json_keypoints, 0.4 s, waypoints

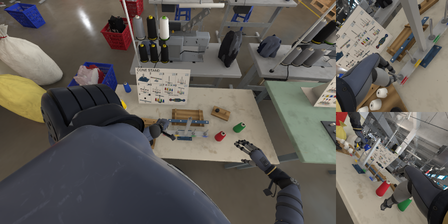R 493 -154 167, 12 59 -80, 20 77 60, 96, tips 15 -12 123, 21 106 124, 4 106 125, -13 107 122, -28 104 102. L 309 275 106, 0 -1 -100, -94 -35 0, 1, tips 15 -35 125, 16 -56 126, 7 -46 63, -10 -42 56, -22 -42 50. Base. Head 44 60. Camera 98 46 889, 36 35 -87, 70 -72 0
{"right": {"points": [478.6, -224.4, 263.0, 481.0, -198.7, 132.2, 504.5, -108.8, 201.7], "thumb": [15.0, -12.0, 123.1], "index": [21.1, 105.7, 124.2], "middle": [4.0, 106.3, 125.3], "ring": [-12.5, 106.7, 121.6], "little": [-28.1, 104.4, 102.2]}, "left": {"points": [309.4, 275.8, 225.9, 299.8, 271.5, 105.9, 319.2, 278.7, 105.9], "thumb": [14.9, -35.0, 124.8], "index": [16.3, -55.9, 126.3], "middle": [6.7, -45.5, 62.7], "ring": [-9.8, -41.9, 56.1], "little": [-21.9, -41.8, 50.5]}, "base": [0.0, 0.0, 0.000], "head": [0.769, 1.048]}

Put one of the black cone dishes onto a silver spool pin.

{"right": {"points": [478.5, -224.2, 263.1, 480.8, -198.5, 132.4, 504.3, -108.7, 201.9], "thumb": [14.9, -12.0, 123.1], "ring": [-12.6, 106.7, 121.6]}, "left": {"points": [309.4, 275.9, 225.5, 292.9, 269.1, 105.5, 326.0, 281.3, 105.5], "thumb": [14.8, -26.2, 124.7], "index": [14.8, -67.5, 126.1], "middle": [6.7, -44.5, 66.7], "ring": [-9.8, -40.9, 59.1], "little": [-20.9, -39.8, 55.5]}, "base": [0.1, 0.0, 0.000], "head": [0.767, 1.047]}
